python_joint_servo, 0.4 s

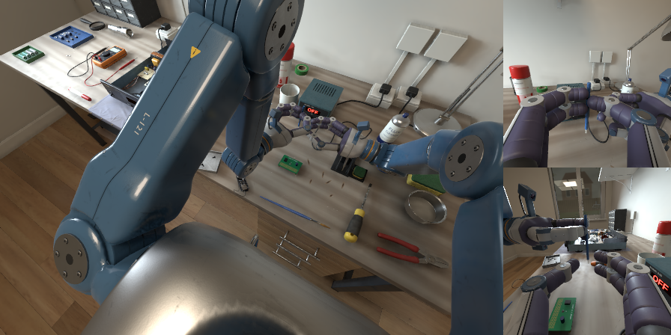R joints 110 -12 77 -80 88 122, 582 97 137, -3 100 0, 100 3 0, 21, tips 0 -20 145, 12 18 147, -12 18 147. L joints 130 -9 135 -9 96 95, 584 142 181, 96 -28 0, -28 -96 0, 0, tips 0 9 130, 12 -6 131, -12 -6 131. Torso joints 620. Camera 135 35 607, 44 27 -86, 52 -86 -1
right.servo_j([1.914, -0.209, 1.342, -1.396, 1.538, 2.125])
right.gripper.move(0.021)
right.move_thumb(0.000, -0.020, 0.145)
right.move_index(0.012, 0.018, 0.147)
right.move_middle(-0.012, 0.018, 0.147)
left.servo_j([2.275, -0.156, 2.349, -0.158, 1.680, 1.651])
left.gripper.move(0.000)
left.move_thumb(0.000, 0.009, 0.130)
left.move_index(0.012, -0.006, 0.131)
left.move_middle(-0.012, -0.006, 0.131)
torso.move(0.620)

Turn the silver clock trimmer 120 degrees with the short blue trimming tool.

right.servo_j([1.914, -0.230, 1.336, -1.376, 1.532, 2.130])
right.gripper.move(0.019)
right.move_thumb(0.000, -0.019, 0.145)
right.move_index(0.012, 0.017, 0.147)
right.move_middle(-0.012, 0.017, 0.147)
left.servo_j([2.274, -0.153, 2.349, -0.161, 1.680, 1.649])
left.move_thumb(0.000, -0.007, 0.117)
left.move_index(0.012, 0.008, 0.121)
left.move_middle(-0.012, 0.007, 0.122)
